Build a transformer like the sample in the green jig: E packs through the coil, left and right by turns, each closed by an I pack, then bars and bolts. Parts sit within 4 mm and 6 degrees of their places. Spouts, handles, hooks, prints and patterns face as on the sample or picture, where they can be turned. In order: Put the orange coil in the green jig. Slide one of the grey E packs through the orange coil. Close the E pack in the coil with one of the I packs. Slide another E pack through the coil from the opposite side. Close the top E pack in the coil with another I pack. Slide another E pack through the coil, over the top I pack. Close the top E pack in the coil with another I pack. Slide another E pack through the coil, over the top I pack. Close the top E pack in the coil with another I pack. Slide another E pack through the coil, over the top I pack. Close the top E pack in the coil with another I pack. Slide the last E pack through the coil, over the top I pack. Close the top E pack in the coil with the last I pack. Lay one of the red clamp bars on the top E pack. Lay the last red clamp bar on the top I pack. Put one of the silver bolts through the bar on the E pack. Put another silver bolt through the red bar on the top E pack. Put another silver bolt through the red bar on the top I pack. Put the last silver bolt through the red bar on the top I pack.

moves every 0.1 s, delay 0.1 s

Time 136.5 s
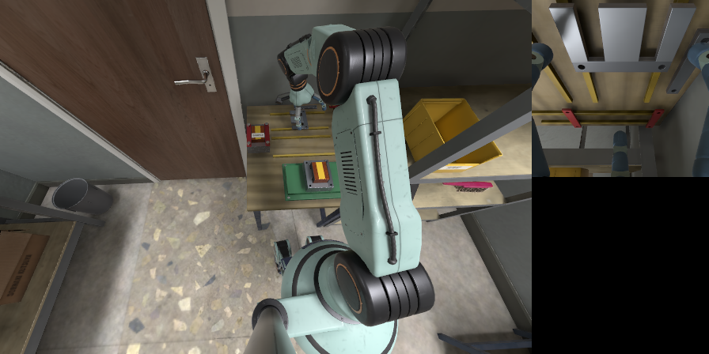C565 R547648397537593502542481589135t500424647i566537647m434538647e538547321

R504512501
R502510500t500507500i495498500m504498500
R500505500t500513500i490495500m510495500
R500502500i490495500
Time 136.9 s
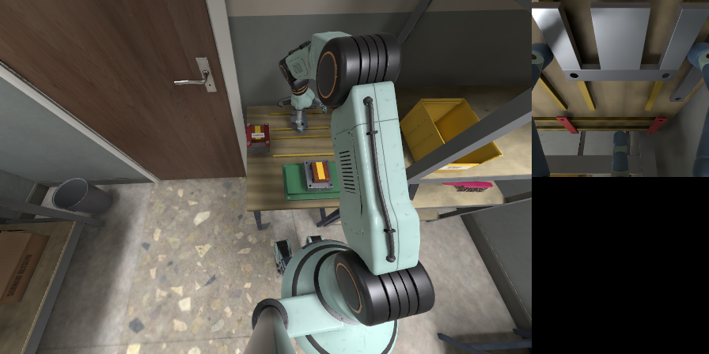C565 R549653397538592502542481589132t500426647i564537647m435537647e539550322

Rt500496500i502500500m509495499
Rm509495499
Rm510494500
Rt500502500i498498500m501499500
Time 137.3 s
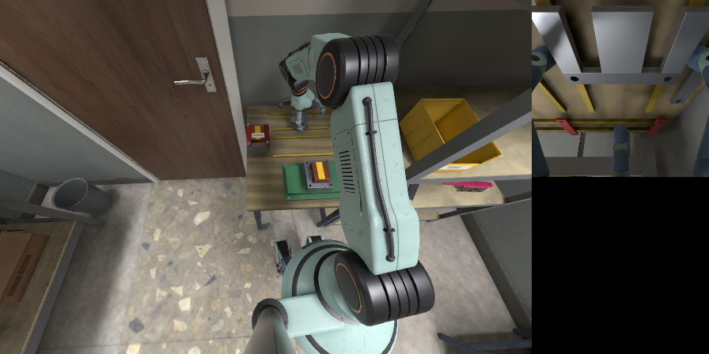C565 R549653397538592502542481589122t500427647i563537646m448531646e539550323

Rt500511501i488493502m507496501
Rt500518501i479488502m514492499
Rt500520501i475485501m520488498
Ri478483501m515491498
